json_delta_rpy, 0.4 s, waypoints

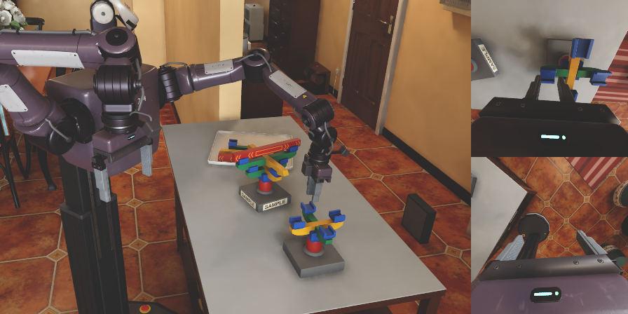R 409 -307 496, 0 1 -100, 0 -100 -1, 110. L 583 306 207, -3 -4 -100, 73 -69 1, 33. Base. Camera 1013 -880 977, -46 76 -46, 85 53 2

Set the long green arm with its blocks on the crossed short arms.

{"right": {"position": {"x": 0.2, "y": 1.0, "z": 0.2}}, "left": {"position": {"x": -55.0, "y": 142.5, "z": 6.6}, "rotation": {"roll": 0.5, "pitch": 0.0, "yaw": -4.4}}}
